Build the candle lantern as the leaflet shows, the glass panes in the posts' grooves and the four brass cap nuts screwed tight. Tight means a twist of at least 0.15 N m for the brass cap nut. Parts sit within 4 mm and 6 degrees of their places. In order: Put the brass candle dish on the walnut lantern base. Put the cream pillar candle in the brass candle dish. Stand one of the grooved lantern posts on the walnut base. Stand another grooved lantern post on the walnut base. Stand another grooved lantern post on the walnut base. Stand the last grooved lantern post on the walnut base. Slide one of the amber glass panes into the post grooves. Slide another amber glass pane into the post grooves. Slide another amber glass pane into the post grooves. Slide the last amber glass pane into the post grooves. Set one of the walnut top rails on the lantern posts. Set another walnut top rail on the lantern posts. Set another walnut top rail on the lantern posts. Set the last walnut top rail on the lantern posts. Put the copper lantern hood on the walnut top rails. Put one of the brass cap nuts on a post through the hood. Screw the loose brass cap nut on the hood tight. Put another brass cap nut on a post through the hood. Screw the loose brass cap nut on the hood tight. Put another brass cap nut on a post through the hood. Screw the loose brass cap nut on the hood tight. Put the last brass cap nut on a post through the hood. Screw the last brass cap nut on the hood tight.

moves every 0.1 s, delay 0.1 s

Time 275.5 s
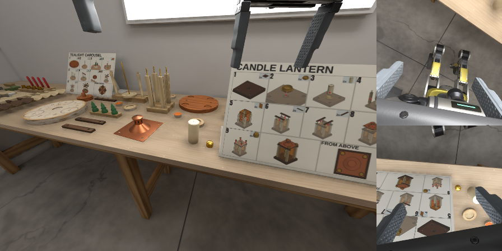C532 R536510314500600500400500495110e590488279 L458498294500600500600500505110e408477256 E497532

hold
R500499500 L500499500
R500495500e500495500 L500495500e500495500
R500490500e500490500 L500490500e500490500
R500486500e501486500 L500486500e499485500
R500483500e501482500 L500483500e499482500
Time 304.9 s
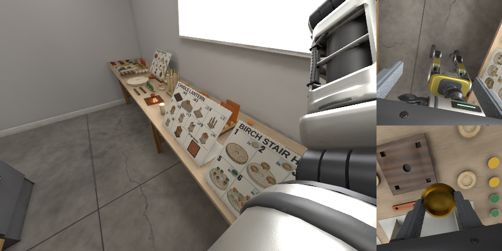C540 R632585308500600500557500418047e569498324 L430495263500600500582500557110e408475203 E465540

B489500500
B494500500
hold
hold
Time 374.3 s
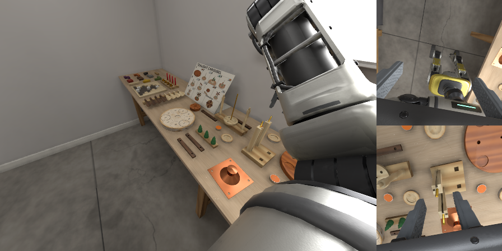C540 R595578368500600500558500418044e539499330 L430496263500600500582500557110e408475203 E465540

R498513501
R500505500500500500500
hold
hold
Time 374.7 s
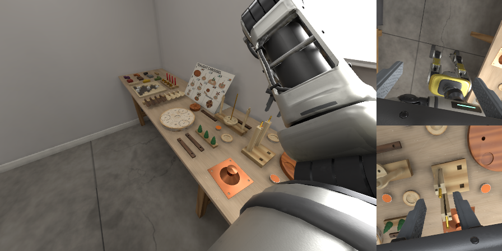C540 R594582368500600500558500418044e539501330 L430496263500600500582500557110e408475203 E465540

R500510500
R501521500
R501530500
R501533500
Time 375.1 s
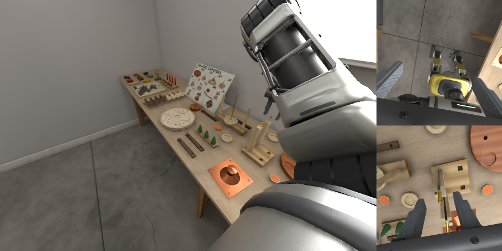C540 R594590368500600500558500418044e540504332 L430496263500600500582500557110e408475203 E465540

R500530499
R500524499
R500517499500501500500
R500510500
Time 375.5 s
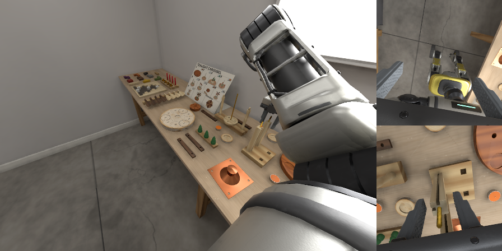C540 R595600368500600500557500418044e541510334 L430496263500600500582500557110e408475203 E465540

R500505500
hold
hold
hold
R500500500500500500460
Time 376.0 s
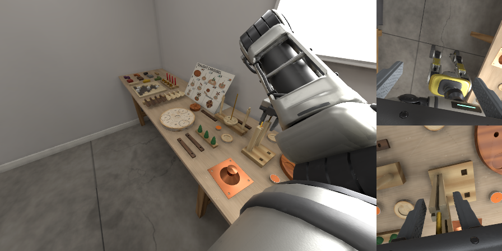C540 R595602368500600500557500418044e542511335 L430496263500600500582500557110e408475203 E465540

R500500500500500500460
R500500500500500500476
hold
R500496500
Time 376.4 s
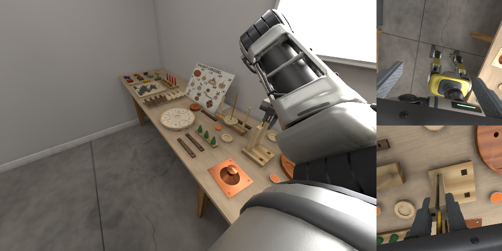C540 R595602368500600500557500418022e542510335 L430496263500600500582500557110e408475203 E465540

R500491500
R500482500
R500473501
R500463501
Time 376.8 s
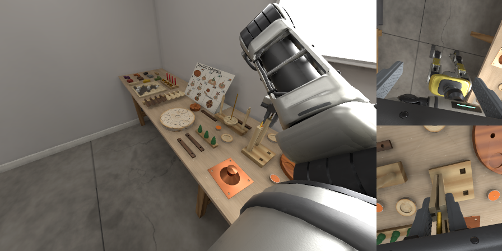C540 R595594368500600500557500418022e540507333 L430496263500600500582500557110e408475203 E465540

R499453500
R499447499
R501446499e497475486
R502447496
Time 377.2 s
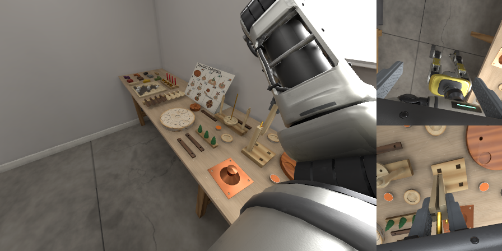C540 R595573368500600500557500418022e538497328 L430496263500600500582500557110e408475203 E465540

R505448491500499500500
R508450485
R511454477
R515461469
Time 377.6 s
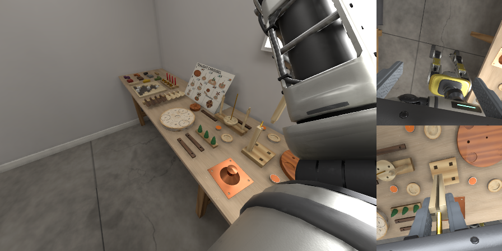C540 R598551361500600500558500418022e538487322 L430496263500600500582500557110e408475203 E465540

R520469462
R522478458
R523486454e510483483
R524493452e512484483
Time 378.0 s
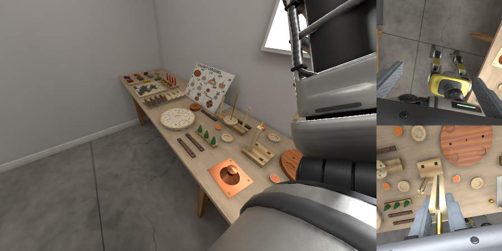C540 R607541343500600501558501418022e541479314 L430496263500600500582500557110e408475203 E465540

R525497452e514487485
R524499454e514489487
R521500458e514491488
R515500470e511494491
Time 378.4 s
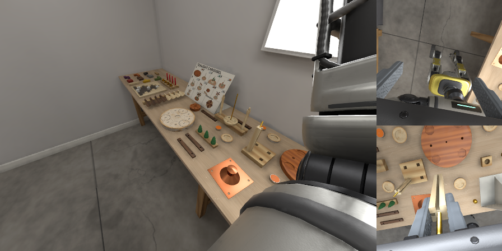C540 R617540324500600501558501418022e547474308 L430496263500600500582500557110e408475203 E465540

R507500486
hold
hold
hold
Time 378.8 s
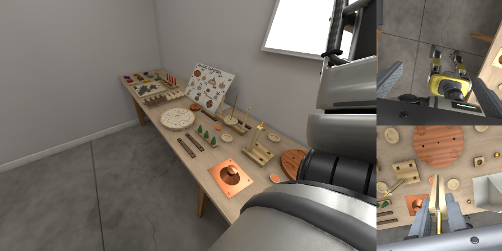C540 R619540320500600500558500418022e549473307 L430496263500600500582500557110e408475203 E465540

hold
hold
B497500500
B492500500
B487500500
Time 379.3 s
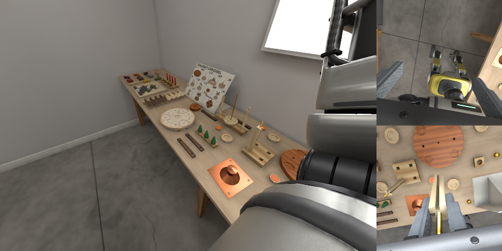C540 R619540320500600500558500418022e549473306 L430496263500600500582500557110e408475203 E465540

B482500500
B476500500
B471500500
B466500500
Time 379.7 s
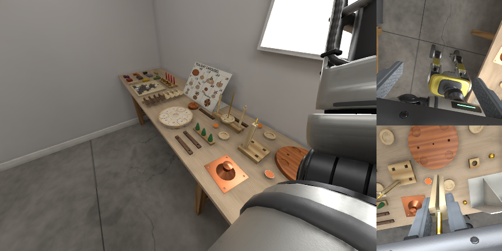C540 R619540320500600500558500418022e550473305 L430496263500600500582500557110e409475202 E465540

B462500500
B457500500
B453500499
B449500499
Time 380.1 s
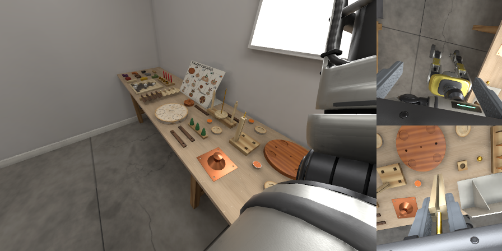C540 R619540320500600500558500418022e550473304 L430496263500600500582500557110e409475201 E465540

B445500500
B441500500
B438500500
B435500500
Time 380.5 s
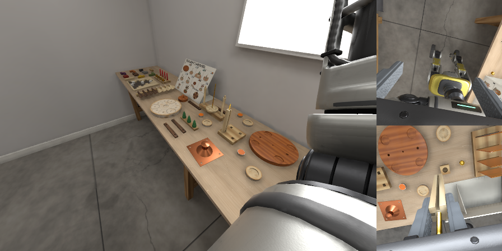C540 R619540320500600500558500418022e551473304 L430496263500600500582500557110e410475200 E465540

B433500500
B431500499
B429500499
B427500500
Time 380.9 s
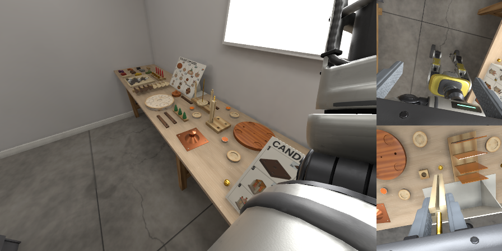C540 R619540320500600500558500418022e551473304 L430496263500600500582500557110e410475200 E465540

B426500500
B426500500
B425500499
B425500499
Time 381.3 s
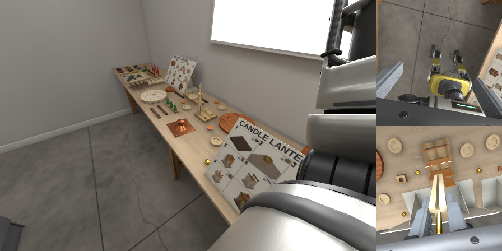C540 R619540320500600500558500418022e551473303 L430496263500600500582500557110e410475200 E465540

B426500500
B427500500
B428500500
B430500500
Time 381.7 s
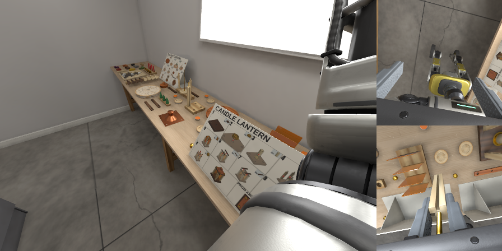C540 R619540320500600500558500418022e551473304 L430496263500600500582500557110e410475200 E465540

B432500500
B434500499
B437500499
B440500500
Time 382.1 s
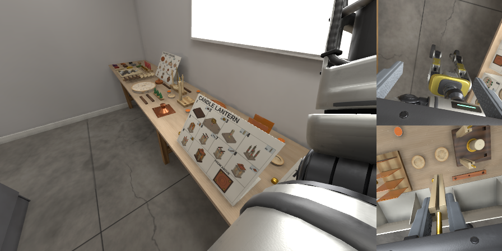C540 R619540320500600500558500418022e551473304 L430496263500600500582500557110e409475201 E465540

B443500500
B447500500
B451500500
B456500500
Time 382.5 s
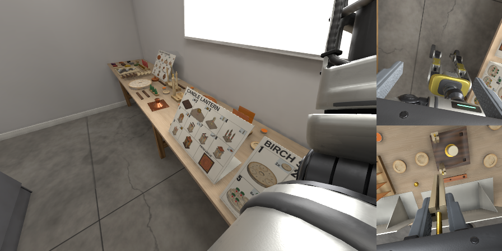C540 R619540320500600500558500418022e550473305 L430496263500600500582500557110e409475202 E465540

B460500499
B465500499
B469500500
B474500500
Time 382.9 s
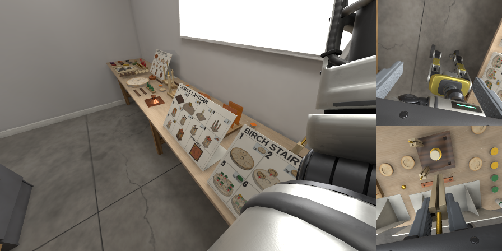C540 R619540320500600500558500418022e549473306 L430496263500600500582500557110e408475202 E465540

B480500500
B485500500
B490500500
hold
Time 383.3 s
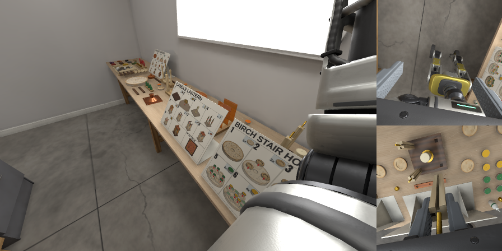C540 R619540320500600500558500418022e549473307 L430496263500600500582500557110e408475203 E465540

hold
hold
hold
hold
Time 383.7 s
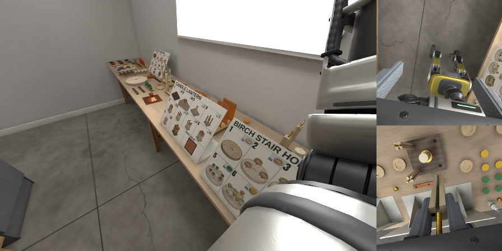C540 R619540320500600500558500418022e549473307 L430496263500600500582500557110e408475203 E465540

R500511498
R499524497
R499537497
R499545498
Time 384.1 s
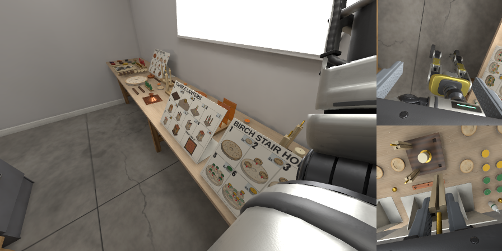C540 R619547319500600500558500418022e550475309 L430496263500600500582500557110e408475203 E465540

R499549499
R500549499
R500549499
R500549500
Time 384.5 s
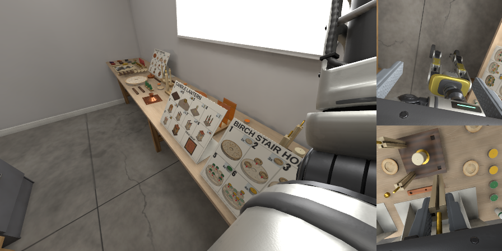C540 R618568319500600500558500418022e556480313 L430496263500600500582500557110e408475203 E465540

R500548500
R500545500
R500536500
R499526500
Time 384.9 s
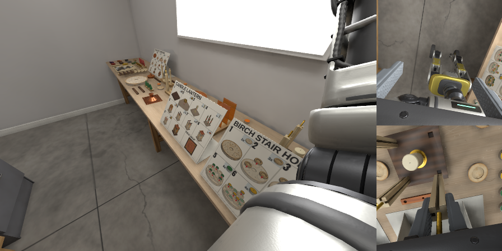C540 R618588319500600500558500418022e565486317 L430496263500600500582500557110e408475203 E465540

R499513500
hold
hold
R500500500
R501501500500501500500
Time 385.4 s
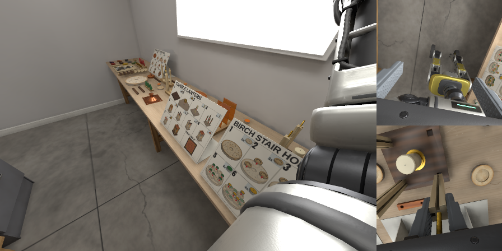C540 R618593319500600500558500418022e567487317 L430496263500600500582500557110e408475203 E465540

R501502499
R501503499
R500503499
R500504500
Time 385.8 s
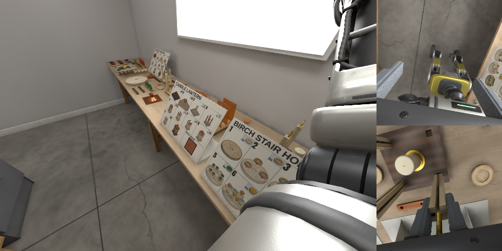C540 R618595318500600500557500418022e568488317 L430496263500600500582500557110e408475203 E465540

R500505500
R500505500
R500505500
R500505500
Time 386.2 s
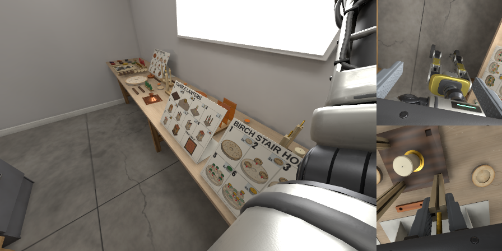C540 R618597318500600500557500418022e570489317 L430496263500600500582500557110e408475203 E465540

R500504500
R500504500
R500505500
R500505500
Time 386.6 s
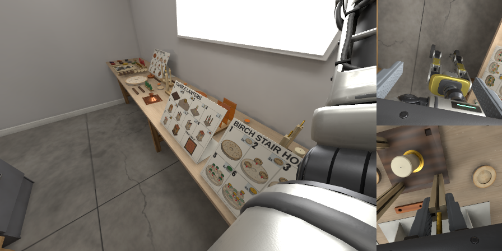C540 R618599318500600500557500418022e571490318 L430496263500600500582500557110e408475203 E465540

R500505500
R500505500
R500504500
R500503500
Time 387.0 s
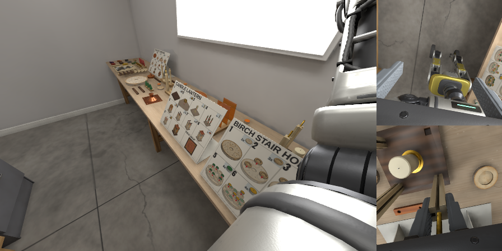C540 R618601318500600500557500418022e572491318 L430496263500600500582500557110e408475203 E465540

R500501500
hold
hold
R500501500500500500522
hold
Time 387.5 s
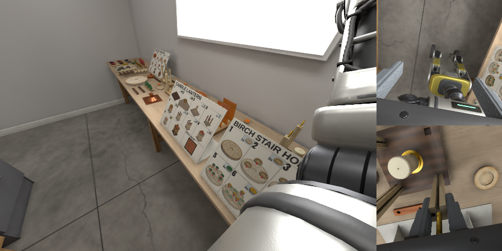C540 R619601318500600500557500418033e572491318 L430496263500600500582500557110e408475203 E465540

hold
hold
R500493500
R500481500e491489496
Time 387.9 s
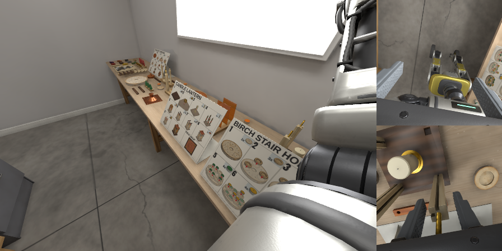C540 R618600318500600500557500418044e572490318 L430496263500600500582500557110e408475203 E465540

R500468500
R500457500
R500454500
R500458500
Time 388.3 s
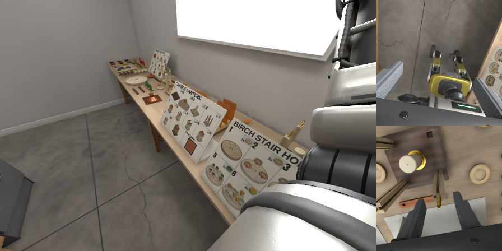C540 R619584319500600500557500418044e563483315 L430496263500600500582500557110e408475203 E465540

R500470500
R500486500
hold
hold
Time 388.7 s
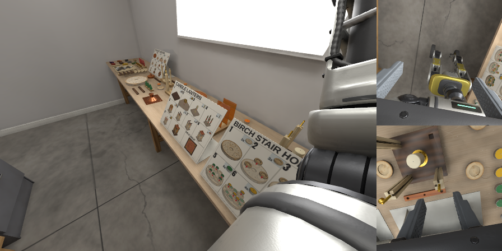C540 R618576318500600500557500418044e559481314 L430496263500600500582500557110e408475203 E465540

hold
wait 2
R500502500
hold
hold
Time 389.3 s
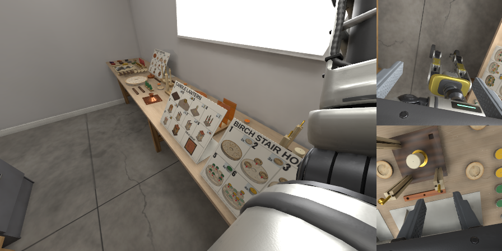C540 R618576318500600500557500418044e559481314 L430496263500600500582500557110e408475203 E465540

hold
B502500500
B505500500
B511500500
B517500500
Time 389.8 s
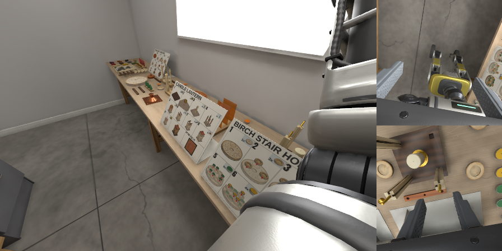C540 R618576319500600500557500418044e558481315 L430496263500600500582500557110e407475204 E465540

B523500500
B528500500
B534500500
B539500501
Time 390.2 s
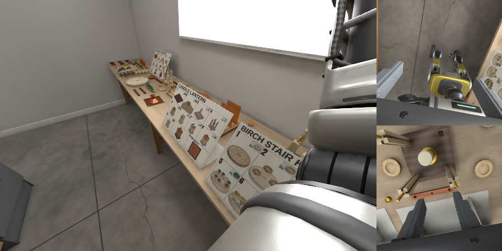C540 R618576319500600500557500418044e558481316 L430496263500600500582500557110e406475205 E465540

B543500501
B548500500
B552500500
B556500500
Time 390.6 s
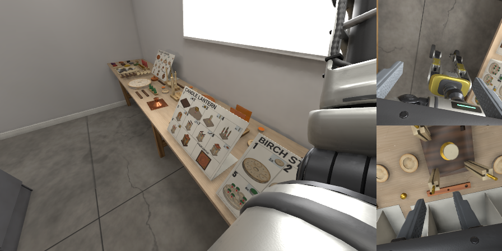C540 R618576319500600500557500418044e557481317 L430496263500600500582500557110e406475206 E465540

B560500500
B564500500
B566500501
B568500501
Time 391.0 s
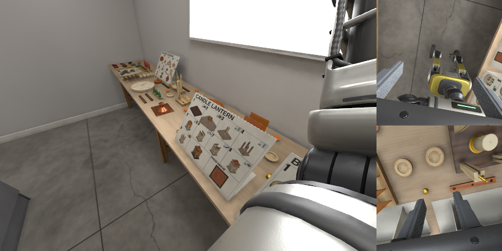C540 R618576319500600500557500418044e557481317 L430496263500600500582500557110e405475206 E465540

B571500501
B573500500
B573500500
B574500500
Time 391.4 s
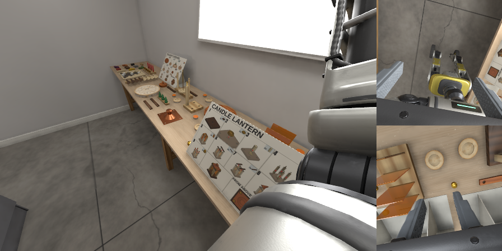C540 R618576318500600500557500418044e557481317 L430496263500600500582500557110e405475207 E465540

B574500501
B574500501
B573500500
B572500500
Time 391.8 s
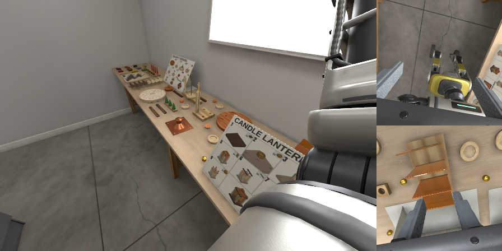C540 R618576318500600500557500418044e557481317 L430496263500600500582500557110e405475207 E465540

B571500501
B569500501
B566500500
B563500500
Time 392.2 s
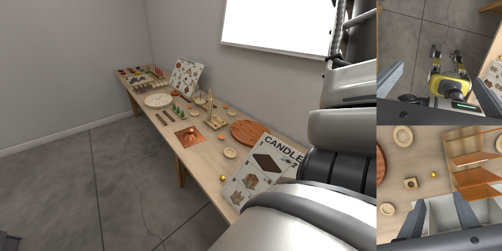C540 R618576318500600500557500418044e557481317 L430496263500600500582500557110e406475206 E465540

B560500500
B556500501
B552500501
B548500500
